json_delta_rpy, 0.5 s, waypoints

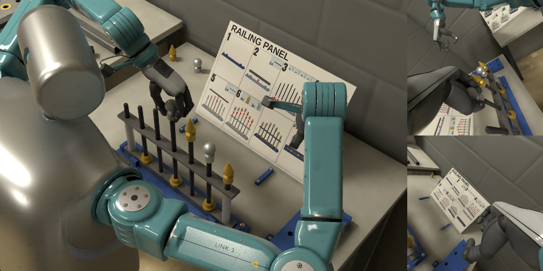R 453 -333 352, -6 16 -98, 96 30 -1, 27, tips 16 18 106, 16 76 108, 6 44 74. L 359 -52 291, 1 -3 -100, -33 94 -3, 17, tips 15 -29 124, 24 -60 126, 6 -62 125. Base. Camera -216 -690 1117, 50 47 -73, 68 -73 0

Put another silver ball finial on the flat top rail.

{"right": {"position": {"x": 0.4, "y": -0.4, "z": 0.5}, "grip": 0.29, "thumb": {"thumb_x": -0.1, "thumb_y": -0.1, "thumb_z": 0.0}, "index": {"index_x": 0.9, "index_y": 0.5, "index_z": -0.1}, "middle": {"middle_x": 0.0, "middle_y": 0.0, "middle_z": 0.1}}, "left": {"position": {"x": -0.3, "y": -0.4, "z": -0.2}, "rotation": {"roll": 0.0, "pitch": 0.0, "yaw": 0.1}, "grip": 0.37, "thumb": {"thumb_x": 0.0, "thumb_y": 7.8, "thumb_z": -0.1}, "index": {"index_x": -0.1, "index_y": -11.8, "index_z": -0.1}, "middle": {"middle_x": 0.0, "middle_y": -10.1, "middle_z": 0.0}}, "base": {"forward": -0.5, "left": -0.1, "turn_left": 0.0}}
